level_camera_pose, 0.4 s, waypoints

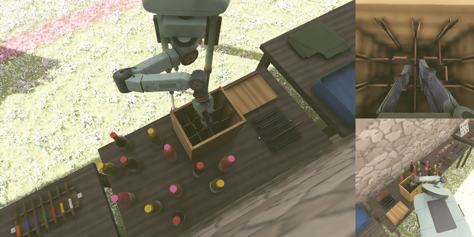R 89 912 371, 19 91 -36, -88 0 -47, 21. Base. Camera 1860, -6 92 39, 100 6 0
R522728343519591464412500453021 B500500500

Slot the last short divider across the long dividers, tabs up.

R526709342522591466416500445021
